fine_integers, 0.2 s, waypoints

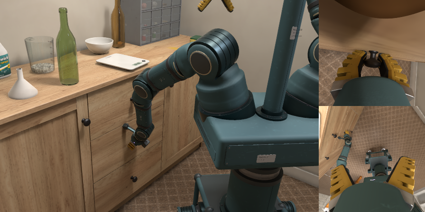R 555 42 749, 0 0 -100, 0 -100 0, 87. L 617 372 75, 59 22 -77, 67 -67 32, 27. Camera -774 430 957, 89 -11 -43, -11 -99 4
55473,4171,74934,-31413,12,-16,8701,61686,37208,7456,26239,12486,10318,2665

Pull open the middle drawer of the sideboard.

55442,4152,74948,-31412,13,-21,8699,60516,35961,7456,26221,12473,10353,24
